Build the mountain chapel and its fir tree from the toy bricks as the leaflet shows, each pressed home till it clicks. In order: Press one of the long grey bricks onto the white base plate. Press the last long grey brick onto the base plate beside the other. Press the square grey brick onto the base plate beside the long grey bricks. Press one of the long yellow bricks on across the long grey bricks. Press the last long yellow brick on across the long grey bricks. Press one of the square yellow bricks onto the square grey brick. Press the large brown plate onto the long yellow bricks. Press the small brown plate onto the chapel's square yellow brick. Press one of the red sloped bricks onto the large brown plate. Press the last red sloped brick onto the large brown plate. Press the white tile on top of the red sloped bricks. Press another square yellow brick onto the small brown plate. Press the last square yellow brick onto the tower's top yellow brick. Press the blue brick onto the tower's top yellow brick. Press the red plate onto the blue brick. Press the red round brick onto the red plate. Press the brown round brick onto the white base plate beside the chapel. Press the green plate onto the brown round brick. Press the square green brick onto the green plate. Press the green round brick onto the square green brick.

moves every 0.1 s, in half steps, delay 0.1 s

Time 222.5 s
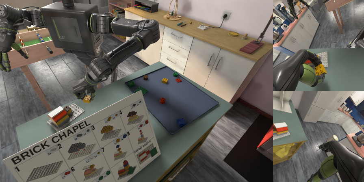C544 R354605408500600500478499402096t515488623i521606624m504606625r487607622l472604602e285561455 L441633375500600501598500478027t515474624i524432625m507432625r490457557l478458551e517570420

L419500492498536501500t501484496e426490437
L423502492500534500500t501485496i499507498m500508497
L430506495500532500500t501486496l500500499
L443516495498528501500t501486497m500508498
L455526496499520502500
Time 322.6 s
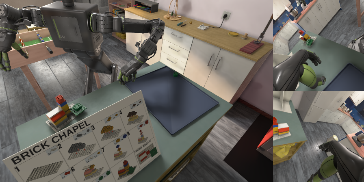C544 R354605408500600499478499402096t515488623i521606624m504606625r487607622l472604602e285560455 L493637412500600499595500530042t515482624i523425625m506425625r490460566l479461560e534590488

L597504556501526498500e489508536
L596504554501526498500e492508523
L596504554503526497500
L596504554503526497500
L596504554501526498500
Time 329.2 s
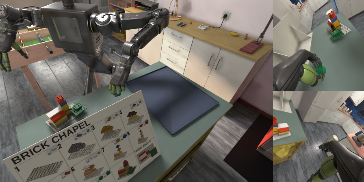C544 R354605408499600499478499402096t515488623i521606624m504606625r487607622l472604602e285561455 L476637389501600501550499587025t515473624i524433625m506433625r490457556l478459551e536571466

L404496462500460500500
L400494468498460501500
L395494475498460501500e432560361
L393496480498462501500
L398500483500464500500
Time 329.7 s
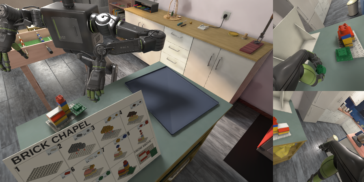C544 R354605408499600500478499402096t515488623i521606624m504606625r487607622l472604602e285561455 L449636379500600501515499599025t515473624i524433625m506433625r490457556l478459551e525588431

L403508488500466500500
L418516490500470500500
L446526494500482500500
L475528499499492498500
L492516502
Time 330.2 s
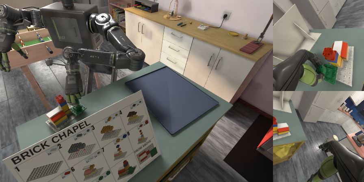C544 R353605408500600500478499402096t515488623i521606624m504606625r487607622l472604602e285561455 L426639375500600500487500599025t515473624i524433625m506433625r490457556l478459551e500600407

hold
L502498501501500502500
hold
hold
hold
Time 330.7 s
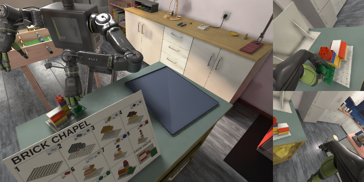C544 R354605408500600499478499402096t515488623i521606624m504606625r487607622l472604602e285561455 L425642375500600500486500599025t515473624i524433625m506433625r490457556l478459551e498601407

hold
L501498504
hold
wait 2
L503500503
L504504505500502500500
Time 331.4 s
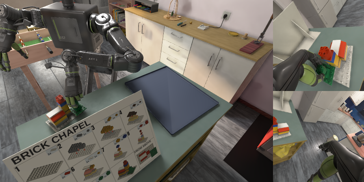C544 R354605408500600499478499402096t515488623i521606624m504606625r487607622l472604602e285561455 L425642375500600500486500599025t515473624i524433625m506433625r490457556l478459551e498601407

hold
L501502504
L501504502t502486496i498508498
L501506502
L501504502
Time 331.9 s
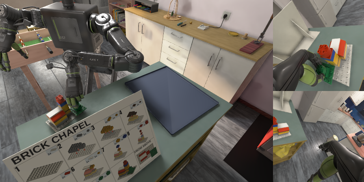C544 R354605408500600499478499402096t515488623i521606624m504606625r487607622l472604602e285561455 L426643375500600500487500599025t515473624i524433625m506433625r490457556l478459551e499602407

Lt502484496
Lt503483495i498509497m500507497
hold
Lt502487496i499507498m500506498
L501500502t500495499i500502500m500502500
L501498502t500501500i501499500m500499500
L501496502t500503500i500497500m500497500
L501494502t500504500i500495500m500495500
L501480502
L501468502498500501500t500503500i500498500r500501501l500501501
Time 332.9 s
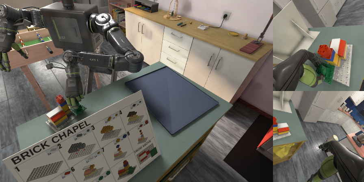C544 R354605408500600500478499402096t515488623i521606624m504606625r487607622l472604602e285561455 L426643376500600500487500599032t515476624i523429625m506429625r490457556l478459551e499602407

L501474496496500499500r500503503l500501504
L503488487496500499500r500502506l500501503
L503496472496500499500r500501504l501501506
L504500463r500500503l501501504e499490498
L502504477r500500502l501501504
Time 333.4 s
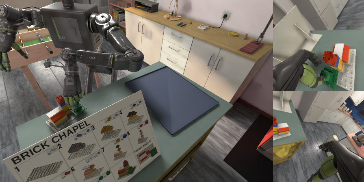C544 R354605408500600499478499402096t515488623i521606624m504606625r487607622l472604602e285561455 L426639371500600497487503599036t515478624i523428625m506428625r490460561l478460556e499600407

L501510496r500500502l500500502
L501518502r500500502
L501522504r500500502l500500501
L503524503499500498500r500500502
L502524501t501501501r500500502
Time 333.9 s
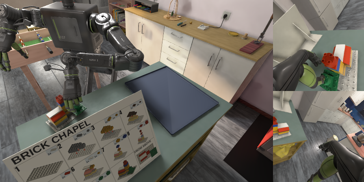C544 R354605408500600499478499402096t515488623i521606624m504606625r487607622l472604602e285561455 L426641369500600497487503599035t514478623i523428625m506428625r490460564l478461559e499600407

L502526501t501502501
hold
Lt502502502
Lt502503502
L502522501
L503510503
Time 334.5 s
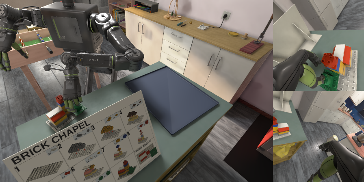C544 R354605408500600499478499402096t515488623i521606624m504606625r487607622l472604602e285561455 L426641369500600497487503599035t514478624i523428625m506428625r490460566l478461560e499600407

L503496503
L502488501t502504501
L501484502
Lt500500499
L501496504t499498499
